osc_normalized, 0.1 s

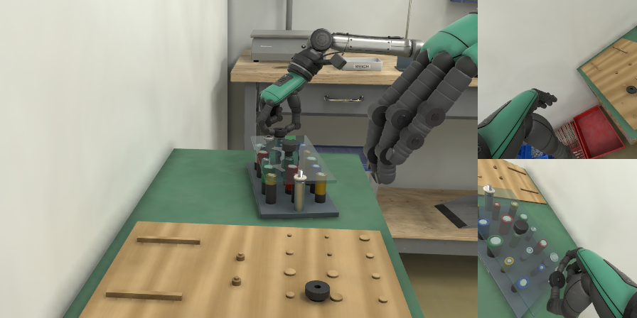R 528 -481 897, 0 -1 -100, 90 44 -1, 15, tips 16 26 107, 19 67 108, 6 44 63, -10 41 57, -22 41 52. L 441 294 1094, 0 1 -100, -100 1 0, 96, tips 15 12 123, 21 -106 124, 4 -106 125, -13 -107 122, -28 -104 102. Base. Camera 603 702 1227, 1 -95 -31, -100 -1 1

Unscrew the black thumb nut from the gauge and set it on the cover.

[-0.003, 0.000, 0.000, 0.001, 0.006, -0.112, 0.99, 0.000, 0.000, 0.000, 0.000, 0.000, 0.000, 0.000, 0.000, 0.000, 0.000, 0.000, 0.000, 0.000, 0.000, 0.000, 0.000, 0.000, 0.000, 0.000, 0.000, 0.000, -1.00, 0.000, 0.000, 0.000, 0.000, 0.000, 0.000, 0.000, 0.000, 0.000, 0.000, 0.000, 0.000, 0.000, 0.000, 0.000, 0.000, 0.000, 0.000]
